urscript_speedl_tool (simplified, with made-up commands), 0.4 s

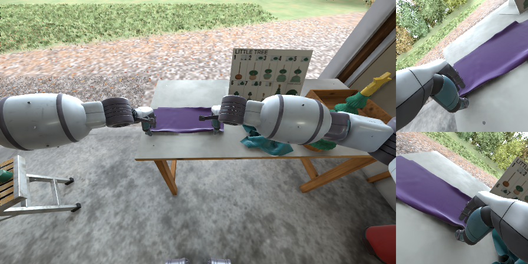R 88 527 447, -2 100 1, 1 -1 100, 30, tips 22 32 153, 30 83 154, 6 83 154. L -236 532 442, 0 100 1, -2 1 -100, 31, tips 21 -32 153, 30 -83 155, 6 -84 155. Base. Head 0 52. Camera 564, 0 78 62, 100 0 0

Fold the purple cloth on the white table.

right: speedl(in_tool([0.000, -0.034, -0.007, 0.00, 0.00, 0.00]), a=5)
right: rq_move(190)
right: set_thumb([0.000, 0.000, 0.000])
right: set_index([0.000, 0.000, 0.000])
right: set_middle([0.000, 0.000, 0.000])
left: speedl(in_tool([0.000, 0.036, -0.008, 0.00, 0.00, 0.00]), a=5)
left: rq_move(190)
left: set_thumb([0.000, 0.000, 0.000])
left: set_index([0.000, 0.000, 0.000])
left: set_middle([0.000, 0.000, 0.000])
set_base([0.000, 0.000, 0.000])
set_head([0.00, 0.00])
